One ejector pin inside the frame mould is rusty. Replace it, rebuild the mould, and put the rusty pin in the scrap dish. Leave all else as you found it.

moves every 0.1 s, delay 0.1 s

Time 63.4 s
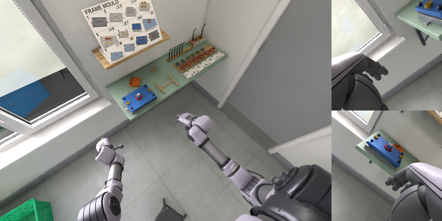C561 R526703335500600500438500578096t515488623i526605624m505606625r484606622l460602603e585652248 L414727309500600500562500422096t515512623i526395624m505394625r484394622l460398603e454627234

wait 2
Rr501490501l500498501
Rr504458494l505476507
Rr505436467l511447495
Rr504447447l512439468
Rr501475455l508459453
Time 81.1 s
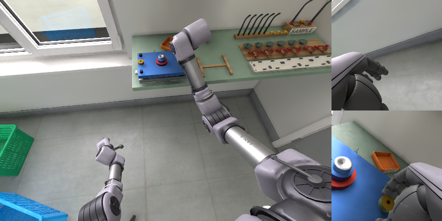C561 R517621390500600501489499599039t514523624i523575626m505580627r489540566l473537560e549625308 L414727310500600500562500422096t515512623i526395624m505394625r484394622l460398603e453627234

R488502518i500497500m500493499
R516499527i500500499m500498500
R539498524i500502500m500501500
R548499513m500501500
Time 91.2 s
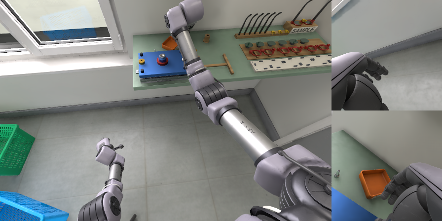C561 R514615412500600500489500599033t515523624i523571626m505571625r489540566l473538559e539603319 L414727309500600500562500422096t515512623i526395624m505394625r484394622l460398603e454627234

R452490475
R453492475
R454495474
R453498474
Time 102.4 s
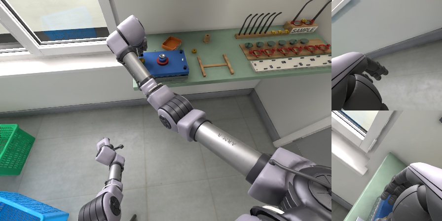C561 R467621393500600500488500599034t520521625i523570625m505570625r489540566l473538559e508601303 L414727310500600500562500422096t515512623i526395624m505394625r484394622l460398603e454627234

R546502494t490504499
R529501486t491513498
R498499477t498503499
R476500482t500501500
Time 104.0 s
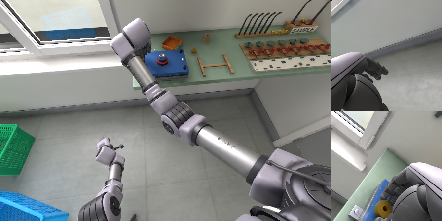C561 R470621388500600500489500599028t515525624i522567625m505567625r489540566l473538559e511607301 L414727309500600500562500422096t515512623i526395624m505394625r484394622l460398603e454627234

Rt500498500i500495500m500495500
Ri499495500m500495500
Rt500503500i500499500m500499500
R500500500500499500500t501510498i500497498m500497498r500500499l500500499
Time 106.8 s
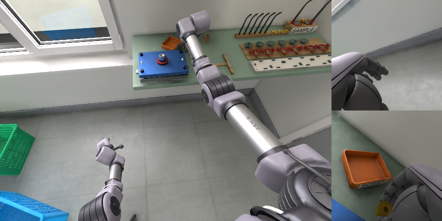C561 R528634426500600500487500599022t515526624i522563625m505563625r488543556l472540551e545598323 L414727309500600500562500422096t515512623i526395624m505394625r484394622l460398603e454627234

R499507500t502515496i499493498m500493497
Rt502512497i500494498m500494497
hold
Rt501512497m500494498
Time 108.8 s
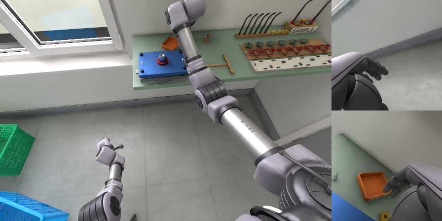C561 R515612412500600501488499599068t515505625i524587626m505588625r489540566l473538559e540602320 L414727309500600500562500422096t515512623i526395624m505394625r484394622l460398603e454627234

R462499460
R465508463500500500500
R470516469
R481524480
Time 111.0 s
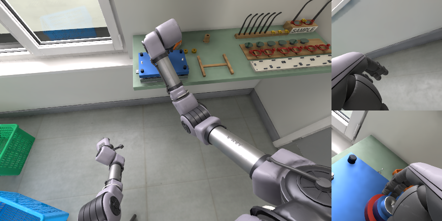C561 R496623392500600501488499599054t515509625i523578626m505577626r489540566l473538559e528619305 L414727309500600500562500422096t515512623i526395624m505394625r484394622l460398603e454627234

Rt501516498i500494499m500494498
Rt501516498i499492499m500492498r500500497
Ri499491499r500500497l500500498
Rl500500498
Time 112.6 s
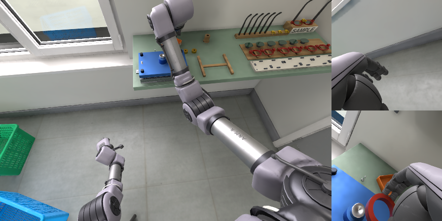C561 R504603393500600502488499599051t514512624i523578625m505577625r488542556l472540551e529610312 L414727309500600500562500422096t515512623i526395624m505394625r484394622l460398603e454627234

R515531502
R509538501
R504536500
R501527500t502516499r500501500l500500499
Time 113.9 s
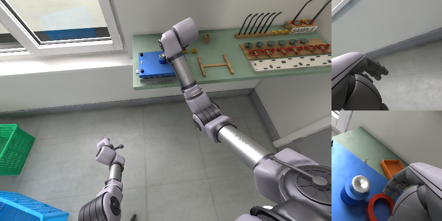C561 R510623394500600501488499599053t514511625i523579625m505578625r488543556l472540550e540622308 L414727309500600500562500422096t515512623i526395624m505394625r484394622l460398603e454627234

R499500499i500501500m500501500
R492500499t500497500i500503500m500503500
R484499499t500494500i501506500m500507500r500499502l500499502
R476499497t501492500i501509500m500510500r500499505l501498505
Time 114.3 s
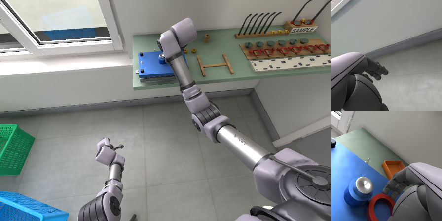C561 R508623393500600501488499599057t514509625i524581625m505581625r488543556l472540550e539621308 L414727309500600500562500422096t515512623i526395624m505394625r484394622l460398603e453627234

R473498496t501495500r500499505l501498507
R476499497t501499500r500499505
R482499498r500499505l500500504
R491500499r500499504
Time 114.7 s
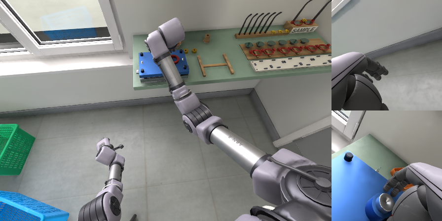C561 R498622392500600501488499599071t515503625i524589625m505590625r488542561l473538557e530619306 L414727309500600500562500422096t515512623i526395624m505394625r484394622l460398603e454627234

Rr500499504
Rr500499502l500500501
hold
Rt500501500i500498500m500498500
R500500500500501500500t500505500i499495500m500495500
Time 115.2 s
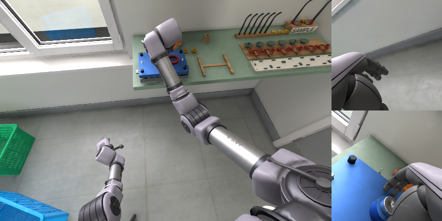C561 R496622392500600501488499599071t515504625i524589625m505590625r489540566l473538559e528618306 L414727309500600500562500422096t515512623i526395624m505394625r484394622l460398603e454627234

R500500499t500508500i499491500m500491500
Rt500510500i499489500m500490500
Rt500511500i499489500m500489500
Rt500510500i499489500m500489500
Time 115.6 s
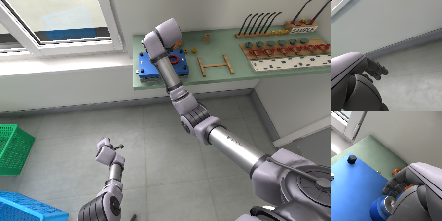C561 R496622391500600501489499599053t515512625i523579625m505580625r489540566l473538559e528618305 L414727309500600500562500422096t515512623i526395624m505394625r484394622l460398603e454627234

Rt500510500i499489500m500488500
Rt500510500i499489500m500488500
Rt500500499i500495500m500495500
Rt501516496i499492498m500495497r500500499l500500499
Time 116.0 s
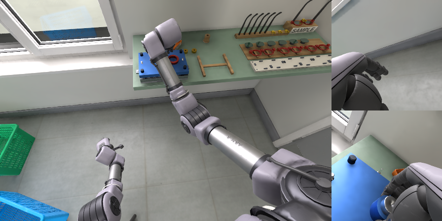C561 R496622391500600501488499599033t515520625i522569626m505568626r489540566l473538559e528618305 L414727309500600500562500422096t515512623i526395624m505394625r484394622l460398603e454627234

Rt503535488i499484494m500487493r500500497l500500497
Rt505547479i498478491m500481490
Rt506545480r500500497
Rt507546479i498474491m500478490r500500497l500500498
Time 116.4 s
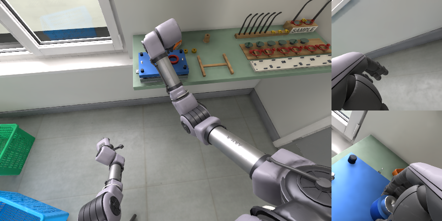C561 R496622391500600501488499599030t514523624i522568625m505567625r489540563l473538557e528618305 L414727309500600500562500422096t515512623i526395624m505394625r484394622l460398603e454627234

Rl500500498
R500499501r500500497l500500498
R500496501i498474490r500501497l500500498
R500492501
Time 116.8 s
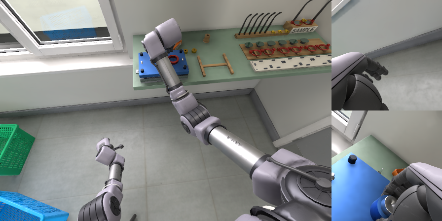C561 R496622391500600501488499599030t513523624i522568625m505567625r489540560l473538555e528618305 L414727309500600500562500422096t515512623i526395624m505394625r484394622l460398603e454627234

R500489501r500501497l500501498
R500485501
R500482502
R499480503t507545478i498474490m500477489r500501499l500501498
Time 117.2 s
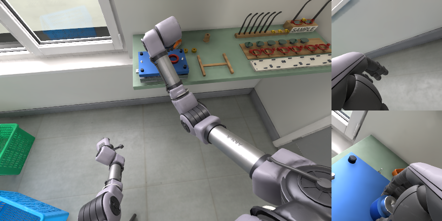C561 R496621391500600500488500599030t513524624i522569626m505568625r488541557l473539553e527617306 L414727309500600500562500422096t515512623i526395624m505394625r484394622l460398603e453627235

R499481502
R499476502
R500474502500501500500
R501473503
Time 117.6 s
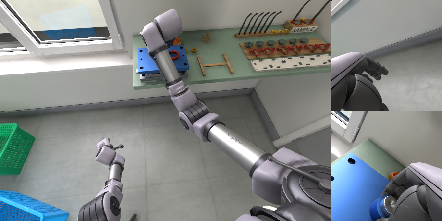C561 R496614391500600501488499599029t512524624i522569626m505568625r488542556l472540551e526615308 L414727309500600500562500422096t515512623i526395624m505394625r484394622l460398603e453627235

R509474503
R520474504
R536478506
R547483508500501500500
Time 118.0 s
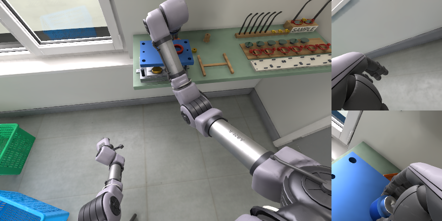C561 R502606392500600500489500599029t513524624i522569626m505567625r488542556l472540551e528611311 L413727309500600500562500422096t515512623i526395624m505394625r484394622l460398603e454627235

R552489508
R553494507500501499500
R553497507
R551499507500501500500
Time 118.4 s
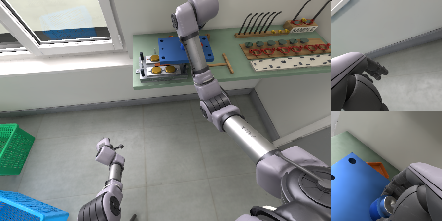C561 R525605394501600500491500600029t513524624i522569626m505567625r488542556l472540551e546613317 L414727309500600500562500422096t515512623i526395624m505394625r484394622l460398603e453627235

R553501508500502500500
R553504508
R551507507500501499500
R548511507
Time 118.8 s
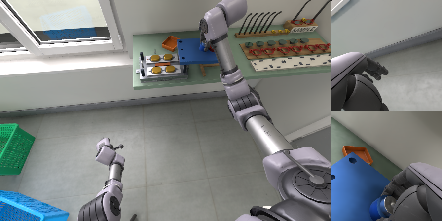C561 R548608397501600500492500600029t513524624i522569626m505567625r488542556l472540551e572613317 L414727309500600500562500422096t515512623i526395624m505394625r484394622l460398603e453627235

R544517506500501500500
R537520506
R524519504500501500500
R510513503
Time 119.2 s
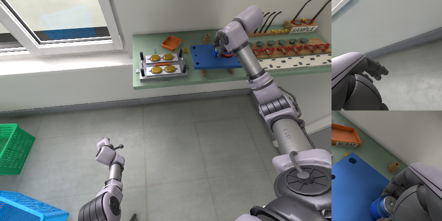C561 R565619399501600499493501600029t513524624i522569626m505567625r488542556l472540551e598610312 L414727309500600500562500422096t515512623i526395624m505394625r484394622l460398603e453627235

R502504503
R500496503
hold
hold
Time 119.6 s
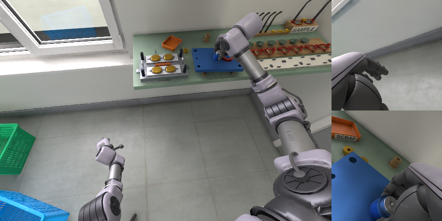C561 R566623399501600499494501600029t513524624i522569626m505567625r488542556l472540551e602609309 L413727309500600500562500422096t515512623i526395624m505394625r484394622l460398603e454627235

R502496502500498499500
R502499503501497499500
R502500503501496499500
R502499503501496499500
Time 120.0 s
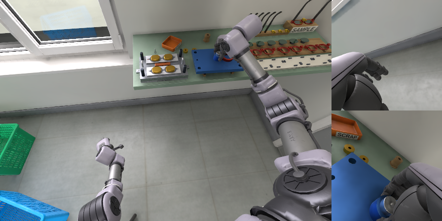C561 R567625399502600500490500600029t513524624i522569626m505567625r488542556l472540551e603609309 L414727309500600500562500422096t515512623i526395624m505394625r484394622l460398603e454627235

R502500503500497499500
R502501503500498499500
R500502502
R500502502
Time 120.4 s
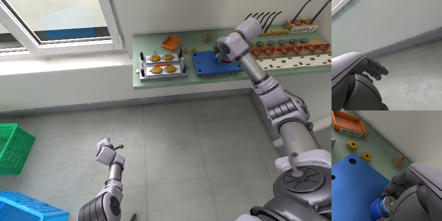C561 R567628399504600500486501599029t513524624i522569626m505567625r488542556l472540551e604610308 L414727309500600500562500422096t515512623i526395624m505394625r484394622l460398603e454627235

R500500502
hold
hold
hold
R500494501
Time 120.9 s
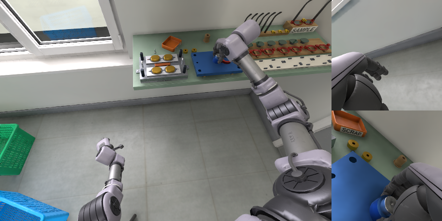C561 R567629400503600500486500599029t513524624i522569626m505567625r488542556l472540551e604610307 L414727309500600500562500422096t515512623i526395624m505394625r484394622l460398603e454627234

hold
hold
L500499502
Le504503498
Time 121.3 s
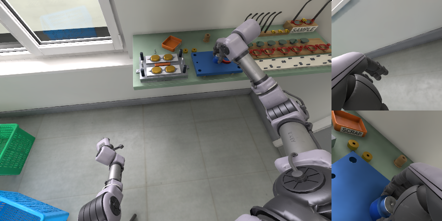C561 R567628399503600500486501599029t513524624i522569626m505567625r488542556l472540551e604610308 L414727309500600500562500422096t515512623i526395624m505394625r484394622l460398603e454627235

hold
hold
R500494502
hold
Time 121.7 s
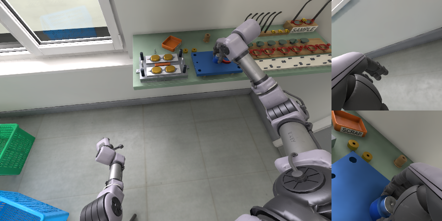C561 R567628399503600500486501599029t513524624i522569626m505567625r488542556l472540551e604610308 L413726309500600500562500422096t515512623i526395624m505394625r484394622l460398603e455628234

R501501501t504525492i499486496m500488495
R501503501t500500499i500499500m500499500
R501504501t500499500i500501500m500501500
hold
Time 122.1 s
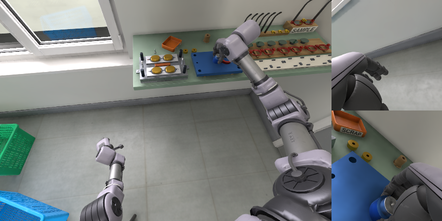C561 R567629400503600501486500599032t513521624i522569626m505567625r488542556l472540551e605610307 L414726309500600500562500422096t515512623i526395624m505394625r484394622l460398603e455628234

Rt500502500i500502500m500502500
R500503499500499500500t500501500i500502500m500502500
R500497499t500497500i501505500m500505500
R500487499t502494500i501508500m500508500r500499505l500499504
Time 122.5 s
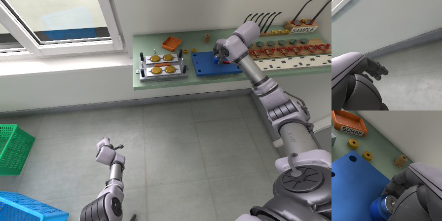C561 R567629400504600501485500599035t512520624i523571626m505569625r488542556l472540551e605610307 L414727309500600500562500422096t515512623i526395624m505394625r484394622l460398603e455628234

R499478500t502492500i501510500m500510500l500498506
R498474500t502492500i501510500m500511500r500499505l500498507
R493476500500496500500t501491500i501510500m500511500r500499505
R485482499499491500500t501491501i501510500m500511500r500499505l500500503
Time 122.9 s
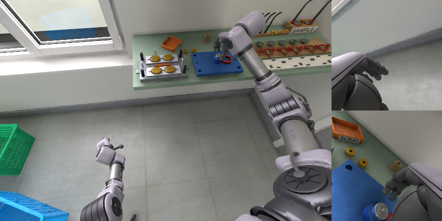C561 R567620399503600501485500599055t514512624i524583626m505581625r489541561l473538557e604607309 L414726309500600500562500422096t515512623i526395624m505394625r484394622l460398603e454628234

R477488498499487500500i501506500m500507500
R472492498500484500500t500496500i500502500m500503500
R471494498500483501500
R471496497499482501500
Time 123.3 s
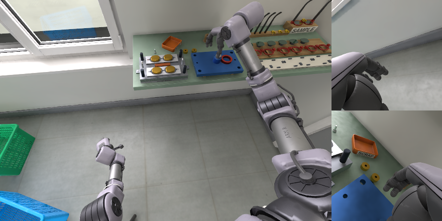C561 R556615399503600501464500593070t515504625i524590626m505589625r489540566l473538559e596609313 L413726309500600500562500422096t515512623i526395624m505394625r484394622l460398603e455628234

R471497497499482500500
R471497498500483500500
R470497498500483501500
R470498498499483501500
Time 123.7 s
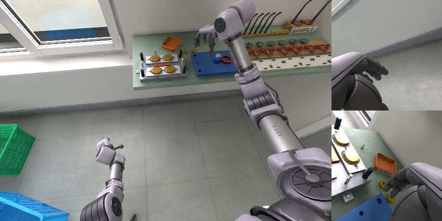C561 R543613398502600501440500580071t515504624i524589626m505589625r489540566l473538559e585610316 L414726309500600500562500422096t515512623i526395624m505394625r484394622l460398603e455628234

R471499498500483501500
R471500498500483501500
R472501498499483500500
R473501498500484500500
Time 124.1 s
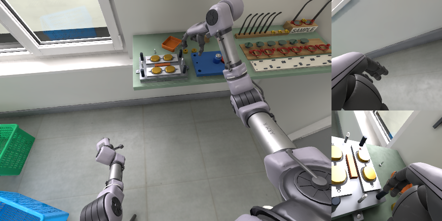C561 R530613397501600501421500561071t515504624i524589626m505589625r489540566l473538559e573610319 L414727309500600500562500422096t515512623i526395624m505394625r484394622l460398603e454628234

R478501498500487501500
R484502499500491501500
R491503499500495500500
hold
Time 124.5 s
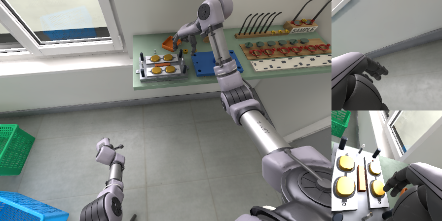C561 R521614396500600501411500547071t515504624i524589626m505589625r489540566l473538559e564608321 L414726309500600500562500422096t515512623i526395624m505394625r484394622l460398603e454628234

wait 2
Ri500501500m500499500
Rt500496500i500505500m500487497
Rt500491500i501510500m500465481
Rt500486499i501513499m500459462
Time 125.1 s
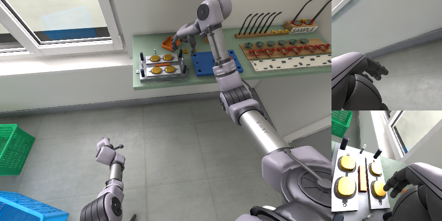C561 R521614396500600501411500546070t515502624i525592626m505582624r489540566l473538559e563608321 L414726309500600500562500422096t515512623i526395624m505394625r484394622l460398603e454628234

Rt500488499i501510499m500469457
hold
hold
Rt501499500m500499494
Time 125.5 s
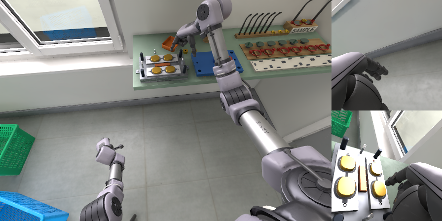C561 R521614396500600501411500546071t515488623i526605625m505544580r489540566l473538559e563608321 L414726309500600500562500422096t515512623i526395624m505394625r484394622l460398603e454628234

Rm500500496
R497500500500498500500t501503501i500497501
R491499499500495500500t500505501i500495501
R484501498500491500500m500500499
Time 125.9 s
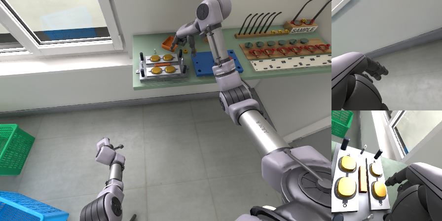C561 R520614396500600501410500544069t515489623i526603625m505544575r489540566l473538559e563608321 L414726309500600500562500422096t515512623i526395624m505394625r484394622l460398603e454628234

R477504497500487500500t500504501i500496500
R471506496499484500500t500508501i500494501m500500499
R469508496499483500500t500501500i500499500
R470511496500483500500
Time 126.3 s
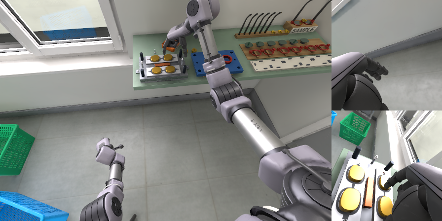C561 R509616394500600500403500525059t515497625i525596626m505544574r489540566l473538559e554605322 L414726309500600500562500422096t515512623i526395624m505394625r484394622l460398603e454628234

R469514496500483500500
R475518497500486500500
R482523498500490500500
R490522499500495500500
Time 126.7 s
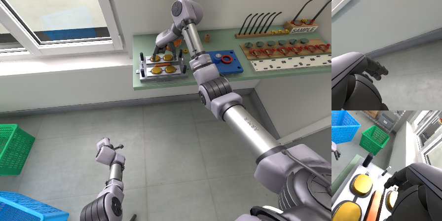C561 R497624393500600499400500501062t515494624i525598626m505544574r489540566l473538559e542599322 L413726309500600500562500422096t515512623i526395624m505394625r484394622l460398603e455628234

R496517499
R500511500
hold
hold
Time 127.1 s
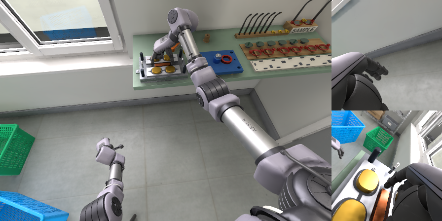C561 R496630392500600499400500499062t515494624i525598626m505544574r489540566l473538559e540600321 L414727309500600500562500422096t515512623i526395624m505394625r484394622l460398603e454628234

hold
R501500500501499501500t500504500i500497500
Rt500506500i500496500
Ri500496500
Rt500505500i500496500
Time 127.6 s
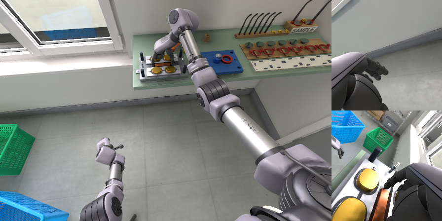C561 R496630392500600500400500498057t515497624i525595626m505544574r489540566l473538559e541601321 L414726309500600500562500422096t515512623i526395624m505394625r484394622l460398603e454628234

Rt500505500i500496500
Rt500501500
Rt500508501i500494501
Rt500517501i499485501m500500497r500500497l500500498
Rt501524500i499478500
Rm500500497r500500497l500500497
Rm500500497r500500497
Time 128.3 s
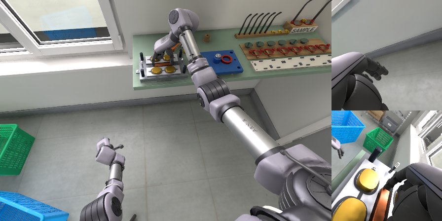C561 R496630392499600500400499498050t515503625i525591626m505544571r489540563l473538557e541601321 L414726309500600500562500422096t515512623i526395624m505394625r484394622l460398603e454628234

Rm500500497l500500498
Rm500500497r500500497l500500498
Rm500500497r500501497l500500498
R500494500
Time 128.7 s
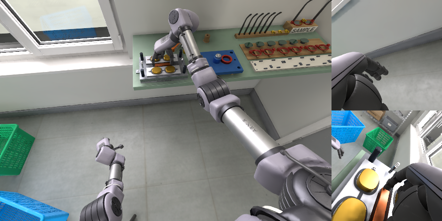C561 R496630392499600500400499498050t515503625i525591626m505544568r489540560l473538555e541601321 L414726309500600500562500422096t515512623i526395624m505394625r484394622l460398603e454628234

R500486500500501500500m500500497r500501497l500501498
R503480500500503500500
R506477500500505500500t503522499m500500497r500501498l500501498
R512481501500510500500
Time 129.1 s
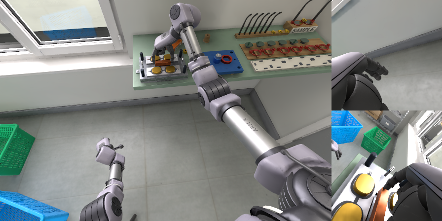C561 R497624392500600500400500501050t514503625i525591626m505544565r488541557l473539553e541600322 L413726309500600500562500422096t515512623i526395624m505394625r484394622l460398603e454628234

R518486500500514500500
R521490500500516500500t504522499i498478499m500501499r500501500l500501499
R521492500499517500500
R520493500499518500500
